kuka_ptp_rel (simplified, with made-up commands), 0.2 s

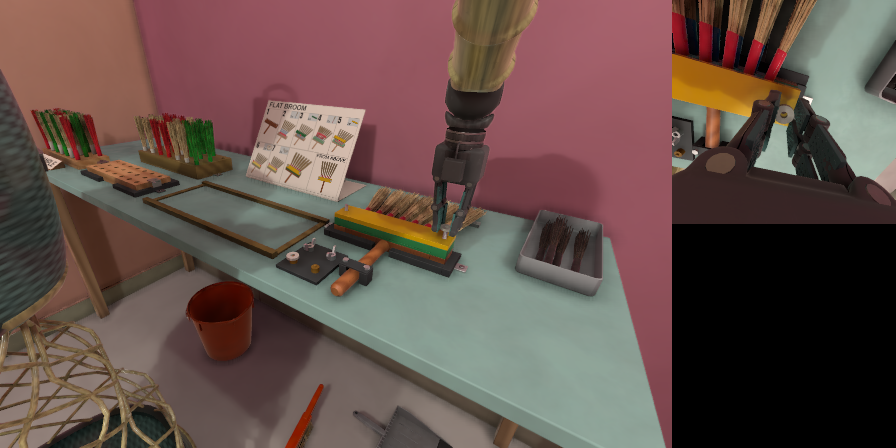R joints 139 48 17 101 -61 -57 13, 718 -472 93, 0 -1 -100, 18 -98 1, 20. Torso joints 619. Base. Camera 175 -690 355, 65 62 -45, 70 -72 2

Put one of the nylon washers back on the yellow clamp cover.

PTP_REL {A1 -0.25, A2 -0.05, A3 -0.06, A4 0.01, A5 -0.08, A6 0.30, A7 0.06}
GRIP(15.4)
